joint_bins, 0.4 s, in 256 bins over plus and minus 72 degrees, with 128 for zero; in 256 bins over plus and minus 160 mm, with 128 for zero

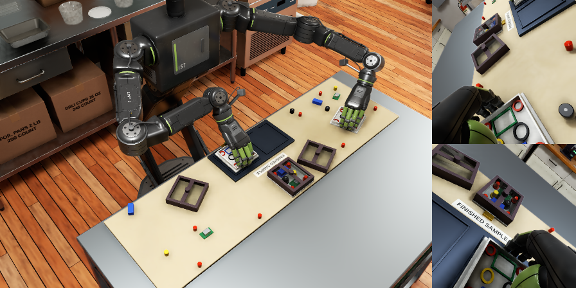R joints 75 35 -84 123 -135 90 -95, 434 -68 49, -6 3 -100, 100 3 -5, 94, tips 15 -12 123, 21 97 125, 4 97 125, -13 98 122, -28 91 109. L joints 73 50 -69 49 113 -80 -80, 559 384 30, 1 1 -100, -29 96 1, 95, tips 15 12 123, 21 -97 125, 4 -98 125, -13 -98 121, -27 -91 108. Torso joints 440. Base. Camera 1146 -780 1122, -53 45 -72, 65 76 0

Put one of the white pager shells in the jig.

128 126 124 129 121 131 129 211 128 128 128 128 128 128 128 128 128 128 128 128 128 128 128 128 128 128 128 128 128 128 211 128 128 128 128 129 129 128 128 128 128 128 128 128 128 128 128 128 128 128
